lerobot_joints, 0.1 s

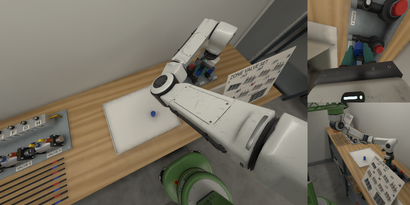R joints -16 52 77 90 -51 -100 4, 721 -272 121, 0 0 -100, 94 33 0, 29. Torso joints 594. Base. Head -28 68. Camera 493 168 629, 33 -18 -93, -47 -88 0
{"j1.pos": -15.5, "j2.pos": 51.5, "j3.pos": 77.3, "j4.pos": 90.5, "j5.pos": -50.7, "j6.pos": -100.2, "j7.pos": 3.8, "grip.pos": 31, "t1.pos": 593.6, "forward.pos": 0.0, "left.pos": 0.0, "turn_left.pos": 0.0, "pan.pos": -28.0, "tilt.pos": 68.0}

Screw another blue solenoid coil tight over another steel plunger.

{"j1.pos": -15.6, "j2.pos": 50.7, "j3.pos": 77.9, "j4.pos": 89.5, "j5.pos": -49.9, "j6.pos": -99.1, "j7.pos": 4.5, "grip.pos": 0, "t1.pos": 593.6, "forward.pos": 0.0, "left.pos": 0.0, "turn_left.pos": 0.0, "pan.pos": -28.1, "tilt.pos": 67.9}
